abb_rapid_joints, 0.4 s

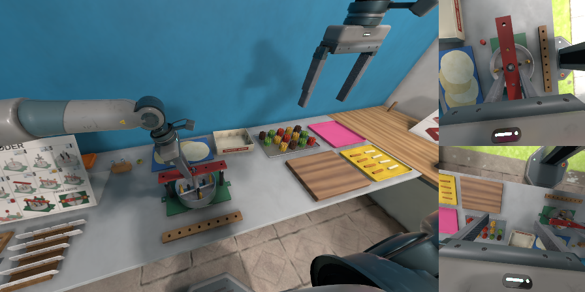R joints -6 129 23 108 -49 90 -152, 442 -428 418, 0 0 -100, 0 100 0, 128. L joints 99 24 -97 114 -83 71 -2, 508 -6 159, -1 -22 -98, -100 2 0, 39. Torso joints 704. Base. Camera 135 -25 599, 72 -21 -67, -28 -96 0
T_ROB_R: MoveAbsJ [-5.9,129.1,22.8,108.0,-48.7,89.9,-151.8], vmax, fine, tool0;
T_ROB_R: g_MoveTo 128.0;
T_ROB_L: MoveAbsJ [99.5,24.4,-96.7,114.4,-82.7,71.2,-2.1], vmax, fine, tool0;
T_ROB_L: g_MoveTo 39.5;
Set_torso [703.7];
Set_base [0.0,0.0,0.0];

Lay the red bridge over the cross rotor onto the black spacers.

T_ROB_L: MoveAbsJ [98.4,24.4,-97.3,114.6,-84.1,70.6,-1.7], vmax, fine, tool0;
T_ROB_L: g_MoveTo 29.7;
Set_base [0.0,-0.1,0.0];
